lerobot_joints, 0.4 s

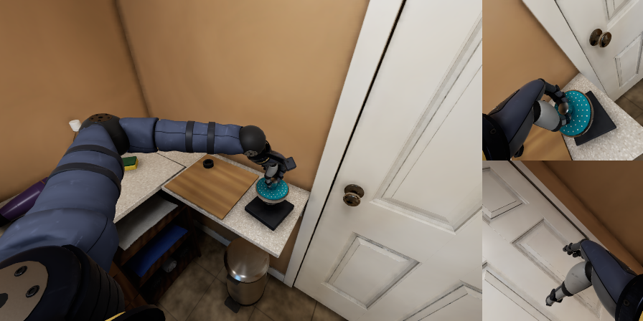R joints 30 33 15 137 5 -78 101, 518 -396 474, 97 22 2, 21 -96 18, 96, tips 15 -12 123, 21 106 124, 4 106 125, -13 107 122, -28 104 102. L joints 92 55 -98 109 60 -59 53, 572 220 147, 0 1 -100, -99 17 1, 21, tips 16 -30 124, 23 -66 125, 6 -65 125, -10 -40 58, -21 -40 52. Torso joints 722. Base. Head 33 38. Camera 122 48 597, 66 43 -61, 55 -84 0
{"right_j1.pos": 30.1, "right_j2.pos": 33.0, "right_j3.pos": 15.0, "right_j4.pos": 137.0, "right_j5.pos": 4.6, "right_j6.pos": -78.0, "right_j7.pos": 101.3, "right_grip.pos": 100, "right_thumb_x.pos": 15.0, "right_thumb_y.pos": -12.0, "right_thumb_z.pos": 123.1, "right_index_x.pos": 21.1, "right_index_y.pos": 105.7, "right_index_z.pos": 124.2, "right_middle_x.pos": 4.0, "right_middle_y.pos": 106.3, "right_middle_z.pos": 125.3, "right_ring_x.pos": -12.5, "right_ring_y.pos": 106.7, "right_ring_z.pos": 121.6, "right_little_x.pos": -28.1, "right_little_y.pos": 104.4, "right_little_z.pos": 102.2, "left_j1.pos": 92.1, "left_j2.pos": 55.3, "left_j3.pos": -97.9, "left_j4.pos": 108.9, "left_j5.pos": 60.0, "left_j6.pos": -59.4, "left_j7.pos": 53.2, "left_grip.pos": 22, "left_thumb_x.pos": 15.6, "left_thumb_y.pos": -29.7, "left_thumb_z.pos": 124.3, "left_index_x.pos": 23.5, "left_index_y.pos": -65.6, "left_index_z.pos": 124.9, "left_middle_x.pos": 6.2, "left_middle_y.pos": -65.1, "left_middle_z.pos": 124.9, "left_ring_x.pos": -9.8, "left_ring_y.pos": -40.4, "left_ring_z.pos": 57.5, "left_little_x.pos": -21.2, "left_little_y.pos": -40.3, "left_little_z.pos": 52.0, "t1.pos": 722.2, "forward.pos": 0.0, "left.pos": 0.0, "turn_left.pos": 0.0, "pan.pos": 33.1, "tilt.pos": 37.8}

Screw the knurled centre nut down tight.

{"right_j1.pos": 30.1, "right_j2.pos": 33.0, "right_j3.pos": 15.0, "right_j4.pos": 137.0, "right_j5.pos": 4.6, "right_j6.pos": -78.0, "right_j7.pos": 101.3, "right_grip.pos": 100, "right_thumb_x.pos": 14.9, "right_thumb_y.pos": -12.0, "right_thumb_z.pos": 123.1, "right_index_x.pos": 21.1, "right_index_y.pos": 105.6, "right_index_z.pos": 124.3, "right_middle_x.pos": 3.9, "right_middle_y.pos": 106.3, "right_middle_z.pos": 125.3, "right_ring_x.pos": -12.6, "right_ring_y.pos": 106.7, "right_ring_z.pos": 121.6, "right_little_x.pos": -28.2, "right_little_y.pos": 104.3, "right_little_z.pos": 102.2, "left_j1.pos": 89.8, "left_j2.pos": 57.2, "left_j3.pos": -94.9, "left_j4.pos": 98.2, "left_j5.pos": 92.5, "left_j6.pos": -48.4, "left_j7.pos": -6.3, "left_grip.pos": 6, "left_thumb_x.pos": 16.1, "left_thumb_y.pos": -43.1, "left_thumb_z.pos": 120.4, "left_index_x.pos": 22.6, "left_index_y.pos": -59.7, "left_index_z.pos": 123.3, "left_middle_x.pos": 6.1, "left_middle_y.pos": -59.0, "left_middle_z.pos": 122.9, "left_ring_x.pos": -10.2, "left_ring_y.pos": -41.3, "left_ring_z.pos": 56.8, "left_little_x.pos": -21.0, "left_little_y.pos": -40.7, "left_little_z.pos": 51.1, "t1.pos": 722.2, "forward.pos": -0.1, "left.pos": 0.0, "turn_left.pos": 0.0, "pan.pos": 33.1, "tilt.pos": 37.7}
